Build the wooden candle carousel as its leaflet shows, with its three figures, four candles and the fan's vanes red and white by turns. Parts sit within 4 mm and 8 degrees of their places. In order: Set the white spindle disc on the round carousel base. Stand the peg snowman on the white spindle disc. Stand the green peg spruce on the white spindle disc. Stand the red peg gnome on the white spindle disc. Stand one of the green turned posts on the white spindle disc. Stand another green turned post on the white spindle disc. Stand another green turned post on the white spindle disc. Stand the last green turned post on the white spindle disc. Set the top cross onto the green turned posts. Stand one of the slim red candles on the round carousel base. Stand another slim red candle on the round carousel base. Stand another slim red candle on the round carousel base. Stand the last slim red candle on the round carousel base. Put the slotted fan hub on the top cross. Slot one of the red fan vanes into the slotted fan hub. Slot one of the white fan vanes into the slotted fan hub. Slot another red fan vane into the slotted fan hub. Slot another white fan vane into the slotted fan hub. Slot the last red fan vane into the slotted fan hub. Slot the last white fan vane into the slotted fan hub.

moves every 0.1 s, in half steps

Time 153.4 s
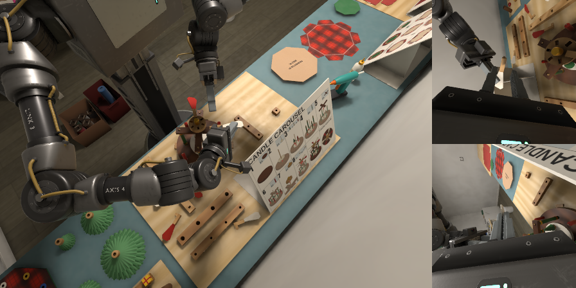C566 R505648332540540583505589455002e412612274 L489641340509554417494584554029e543580406

hold
hold
hold
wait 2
L503510484500498500500
L504518467502496501500
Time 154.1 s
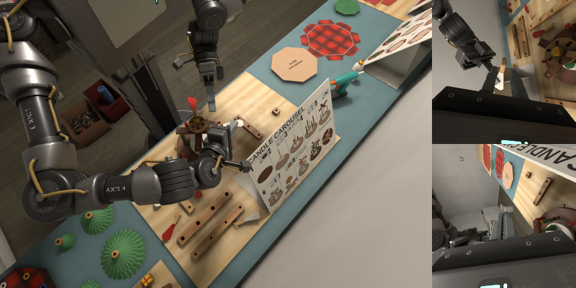C566 R505648333540540583505589455002e413612274 L489642339509554417494584554029e543582407

L506526458
L505524460e506552515
L503522469e505540512
L502514479e502530510
L502506488e502522510
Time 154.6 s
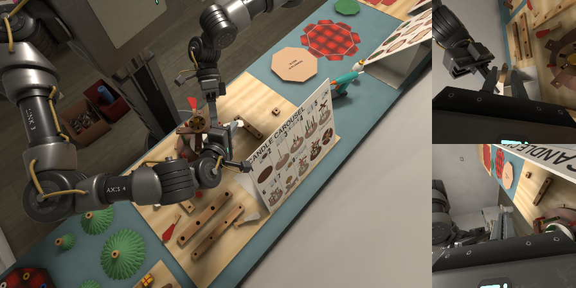C566 R505648333540540583505589455002e413612274 L490647331510555417493583555029e544593409

R499500502 Le500510506
L500500500
L499500502500500500471
hold
hold
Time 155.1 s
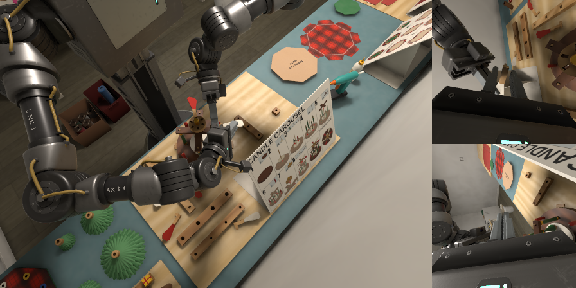C566 R505648333540540583505589455002e413612274 L490648330510555417493583555019e545594409

hold
L500500500
hold
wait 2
R500500500500500500524
hold
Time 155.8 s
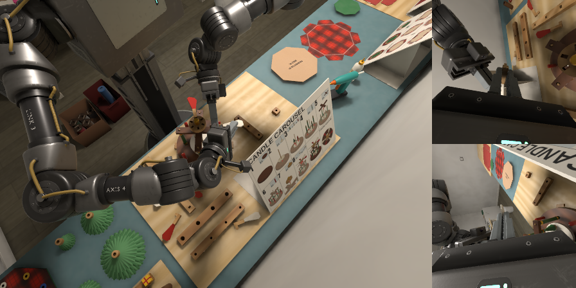C566 R505648333539540583505589455002e413612274 L490648330510555417493583555011e545594409

hold
hold
hold
hold
R492492485
R478480458e476472485
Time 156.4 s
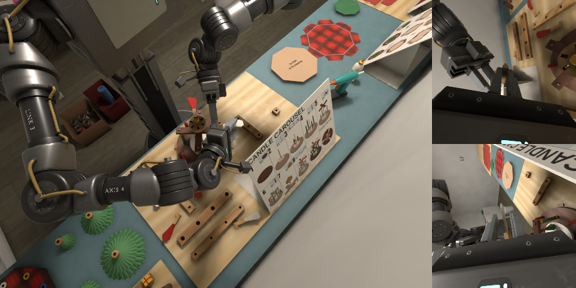C566 R504647331540540583505589455026e412612274 L490648330510555417493583555011e545594409

R457478440495504506500 L496502505506496502500
R433490440487508518500 L490504512516490509500
R418510449481512526500 L486506520525484511500
R415528454477514527500 L489508522529480512500e445412432
R420544458475516529500 L491510526531478513500e446412443
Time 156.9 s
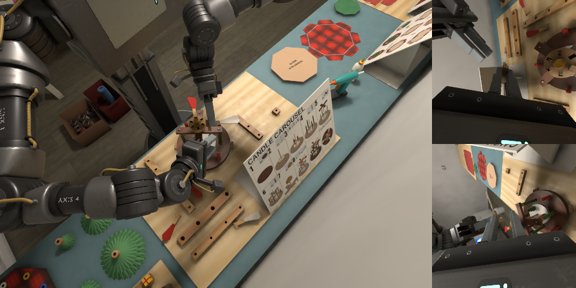C566 R486648317538557572485581444026e398603268 L488649334513569429480572566011e537582398

R426554461475518529500 L492510528531480513500e453416460
R432562463477518527500 L492510528531480513500e455422470
R436568467477520527500 L491508526531480513500e463438479
R442574469475520526500 L486510525531482513500
R449580470476520525500 L485510527530482515500
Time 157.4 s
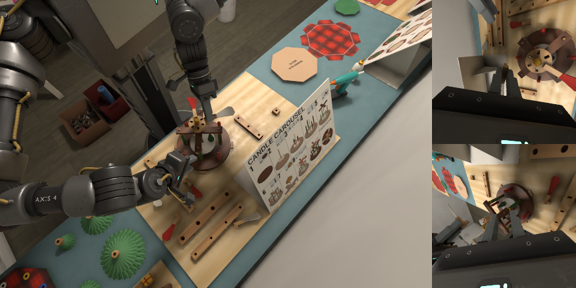C566 R470665308533579552457561434026e386602267 L485652340514586452460550577011e527565391

R458586475475522523500 L487510528530482515500e484480491
R463592476475524523500 L487508528530482515500e481470492
R467592480473522522500 L486506525530482515500e482474493
R468594478473524522500 L485508527530480515500e487488494
R471592481475522521500 L485508527530482515500e494504495
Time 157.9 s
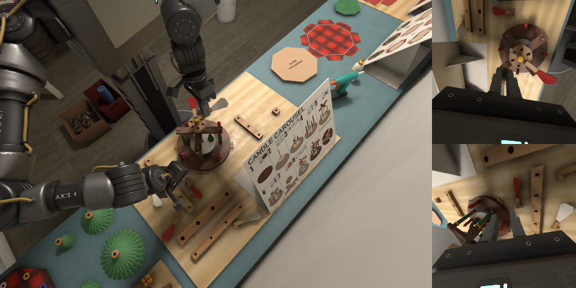C566 R461689302524593527433536435026e387608268 L481654347509597478442523578011e523561389

R476586485479520516500 L485508527528482513500e495510493
R485570493484514513500 L486514525528482513500
R496548499 L485524524527482512500
R502528501 L489530519521488510500
R502514501 L494528510
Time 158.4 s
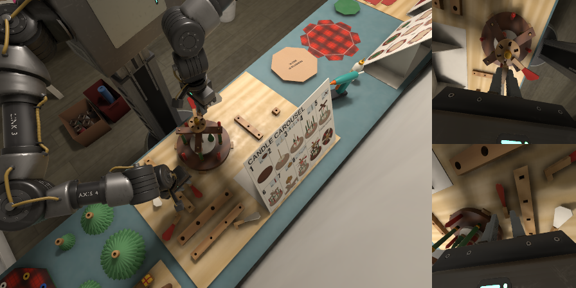C566 R458703301518597517426525437026e391615270 L478659353500600500431500572011e522565387

R502506501 L499520502502498501500
L500512500
L502506501500500500500
hold
hold
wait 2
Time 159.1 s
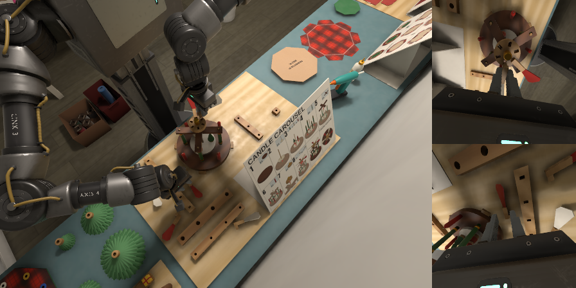C566 R458703301519597517426525437026e391615271 L478662353500600500431500572011e522568387

hold
R502520504 L500508500500502500500
R506544508e514520509 L501516498500504500500
R509560511500498500500 L501518498
R512558508 L501514498
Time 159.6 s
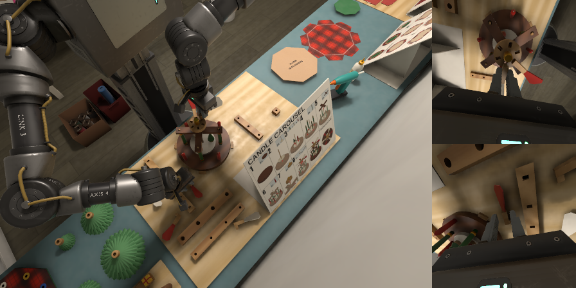C566 R460712302518597517427525437026e394619272 L478665353500600500432500573011e522570386

R509546508 L500512500
R505530507498500499474 L499512502
R502514504 L499512502
L499512502500498500500
L499514502500496500500
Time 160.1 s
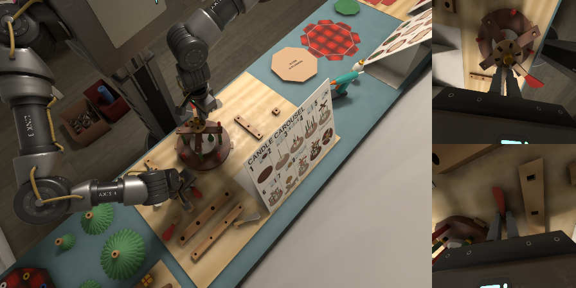C566 R461718303519597516427525437011e395623274 L478668353500600500431500573011e522572386

L499514502
hold
hold
hold
L500500500500500500510
L500500500500500500506
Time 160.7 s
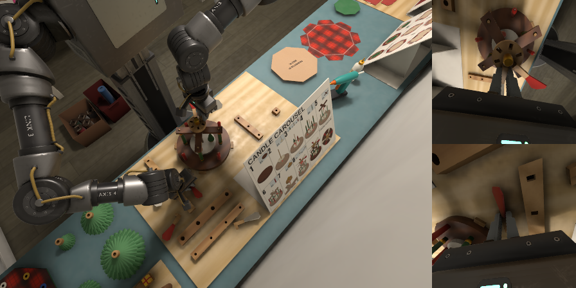C566 R461718303519597516427525437011e395623274 L478669353500600500431500572014e522574385

hold
hold
R502482501 L500482500498500499500
R505452504502498501500 L503450500497504497500
R515426510507492498500 L508434496490510497500
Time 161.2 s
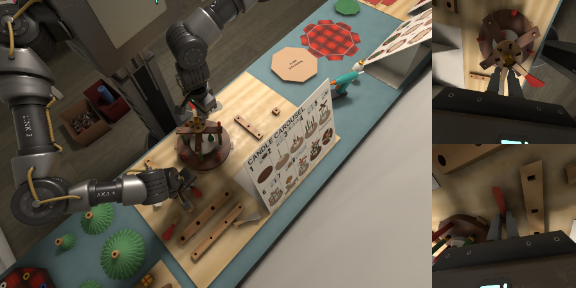C566 R461713303519597517427525436011e395621273 L478665353501600499431501573017e522570386

R530418523514482496500 L512444495483520496500
R544416532518474494500e530458489 L516462493477526493503
R553412537519470493500e539456491 L520470488475530492500
R553412537522470492500e541460495 L520472488474530491505
R551412535522470492500e543464499 L519472490474530491500
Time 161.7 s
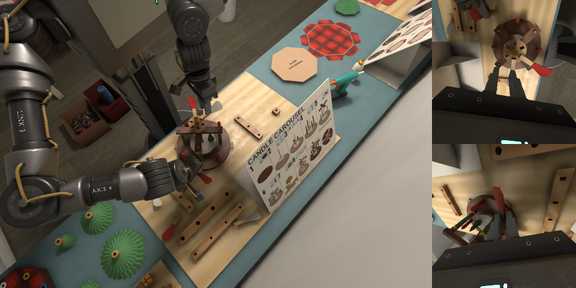C566 R472692311519592535443539427011e402611271 L482654350504598479449520584022e527562392

R550412534522470492500e546464502 L516472490474530491500
R548412536522470492500e549464504 L516472490475530492500
R550412537522472492500e552462507 L518472491475530492503
R551412535521470491500 L518470491474528494500
R550412534521470491500 L516470490472528492500
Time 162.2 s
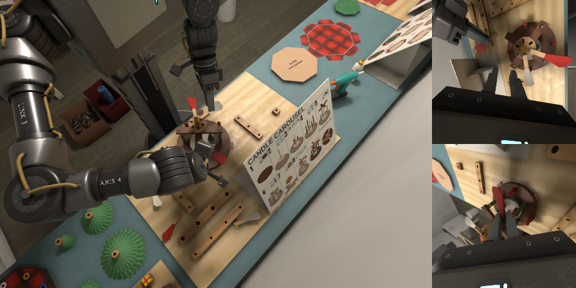C566 R483671319514583554464555425011e415601272 L486648348503591459472540587025e535559402

R548412536522470492500e565448519 L515470492472530492500
R546414536522472492500e563440522 L515472492474530491504
R543422536519476493500e559446524 L515472492475530492500
R530444536512482495500 L515472489474530494500
R516470534507490498500 L513474485472530492500
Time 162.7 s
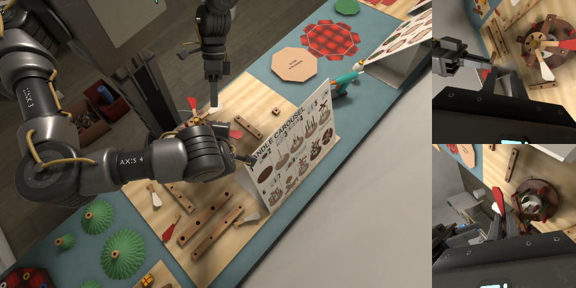C566 R495650328505571570486570430011e430589278 L490640346495579439498561579029e547565415

R505492528 L509484484477524493500
R501498517 L503500481487514497500
R499500507 L498510480494506498500
L497510485498502499500
L498506493
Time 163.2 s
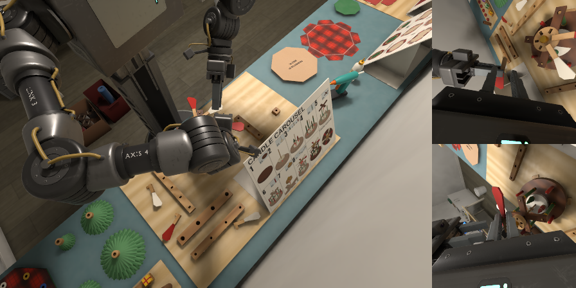C566 R496648333503570571488571431011e431590278 L491639341489571430512571570029e551574421

L500502500
hold
hold
hold
R498500499 L498500499
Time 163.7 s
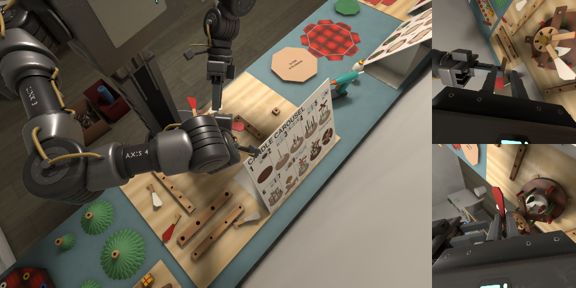C566 R496648333503570571488571431011e431590278 L491639341489571430511571570029e551575421

hold
hold
hold
L499512486
L498526472500500503500e494522482
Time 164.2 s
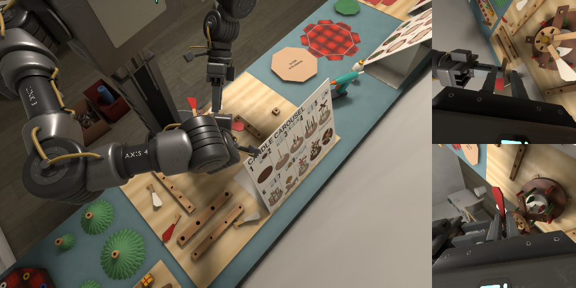C566 R496648333503570571488571430011e431590278 L491640340489571430511571570029e551576421

L496536465e494534476
L494534466
L495526472
L497518482
L498510490
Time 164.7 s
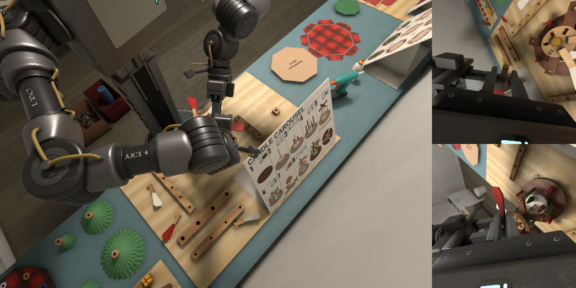C566 R496648332503570571488571431011e431590278 L490648332488571430511571570029e549583416

hold
hold
L502500501500500500471
hold
hold
L499498502
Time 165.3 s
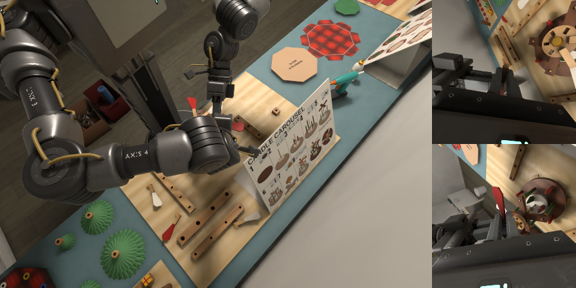C566 R496648333503570571488571431011e431590278 L490648332488571430511571570012e549584416

hold
hold
R500500500500500500515
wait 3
L500500500
hold
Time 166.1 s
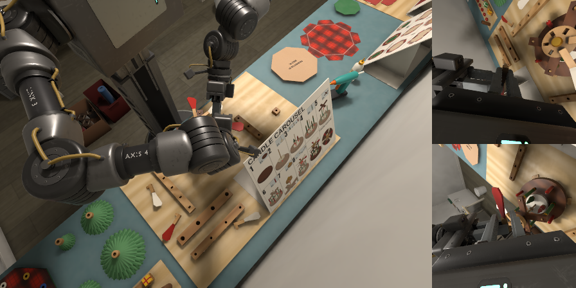C566 R496648333503570571488571431026e431590278 L490648332488571430511571570011e549584416

R499486486
R497464463e492456494
R485456437496504502500e477440483 L495502503507502498500
R465470418490512505500e453446476 L488506511521504494500
R441490408487518510500e434456470 L483510517533504492500
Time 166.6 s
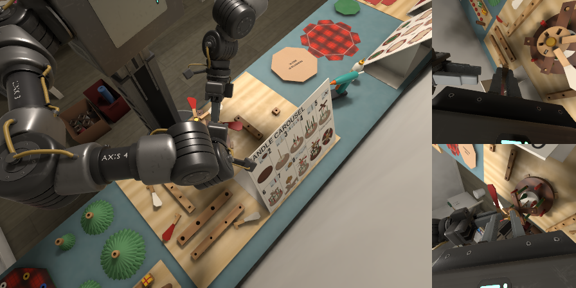C566 R492642319505573568483568428026e426581276 L489649334488577437513564575011e547580413

R428504405484522510500e421464470 L480514520537504490500
R419514413482524511500e412482468 L480514520539506491500
R411522425482524511500 L483514523539506491500
R407530440482524511500 L485512524539506491500
R401538450484526510500 L484514525537504490500
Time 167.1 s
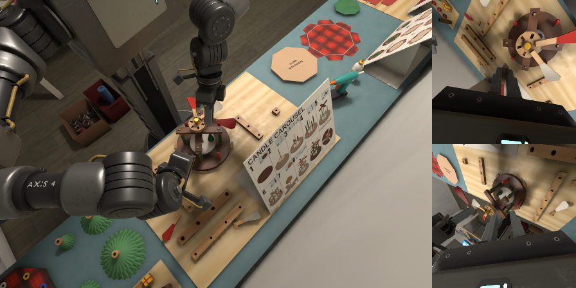C566 R470647300510583555461554425026e403577268 L485652339493594466521535591011e536568399

R398542456482526509500 L481514523536506491500
R396544459482526509500 L481514523538506493500
R399552467482526509500e395516495 L483518523536506491500
R406562475485526508500e404520502 L488526521533504492500
R412574486485528506500 L489532517526504494500
